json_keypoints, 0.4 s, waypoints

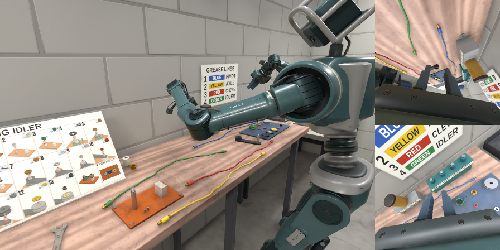R 502 -303 294, 68 -12 -72, -34 -92 -18, 21. L 536 160 182, -2 -61 -79, 79 -49 36, 32. Base. Camera -148 885 451, 69 -67 -29, -70 -71 -3
{"right": {"points": [420.4, -289.1, 380.9, 509.4, -284.4, 298.0, 495.5, -321.9, 290.9]}, "left": {"points": [538.3, 234.1, 277.0, 556.5, 147.5, 191.8, 515.1, 173.2, 172.8]}, "base": [0.0, 0.0, 0.000]}

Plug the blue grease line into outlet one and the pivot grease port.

{"right": {"points": [467.1, -310.9, 331.6, 546.1, -338.3, 243.2, 518.2, -367.2, 236.6]}, "left": {"points": [558.5, 104.8, 226.7, 556.9, 62.5, 111.4, 511.4, 88.1, 114.5]}}
